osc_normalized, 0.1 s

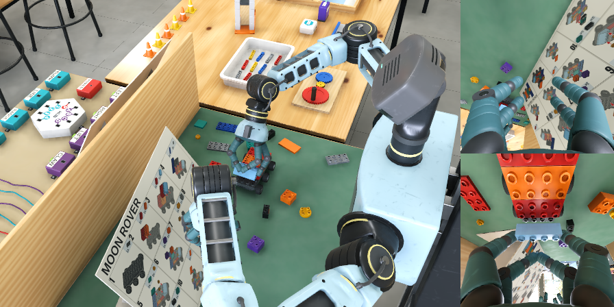R 431 -98 991, 1 57 -82, -100 3 0, 57, tips 18 -34 130, 19 39 131, -19 5 125, -19 -5 125. L 390 188 1094, 16 -20 -97, 79 61 0, 43, tips 19 30 131, 19 -29 131, -19 -30 131, -19 30 131. Base. Camera 72 757 1973, 30 -64 -71, -92 -40 -3

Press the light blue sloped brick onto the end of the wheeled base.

[0.000, 0.004, -0.008, 0.000, 0.001, 0.007, 0.25, 0.000, 0.000, 0.000, 0.000, 0.000, 0.000, 0.000, 0.000, 0.000, 0.000, 0.000, 0.000, 0.000, 0.000, 0.000, 0.000, 0.000, 0.000, 0.22, 0.000, 0.000, 0.000, 0.000, 0.000, 0.000, 0.000, 0.000, 0.000, 0.000, 0.000, 0.000, 0.000, 0.000, 0.000]
